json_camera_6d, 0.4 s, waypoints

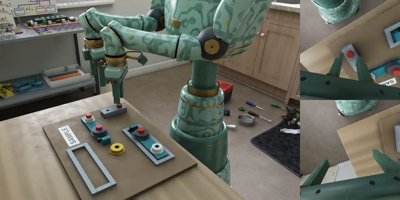R -198 -87 1013, 0 88 48, 43 43 -79, 110. L -106 -9 900, 0 88 47, -16 47 -87, 33. Base. Camera 490, 0 -88 -48
{"right": {"position": [-0.198, -0.087, 1.013], "rotation": [0.901, -0.205, 0.383, 0.435, 0.430, -0.791], "gripper": 0.110}, "left": {"position": [-0.106, -0.009, 0.900], "rotation": [0.988, 0.073, -0.139, -0.157, 0.467, -0.870], "gripper": 0.033}, "base": [0.000, 0.000, 0.000]}

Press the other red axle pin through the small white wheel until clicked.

{"right": {"position": [-0.198, -0.087, 1.013], "rotation": [0.901, -0.205, 0.383, 0.434, 0.430, -0.792], "gripper": 0.110}, "left": {"position": [-0.106, 0.010, 0.911], "rotation": [0.987, 0.072, -0.140, -0.158, 0.468, -0.870], "gripper": 0.033}, "base": [0.000, 0.000, 0.000]}
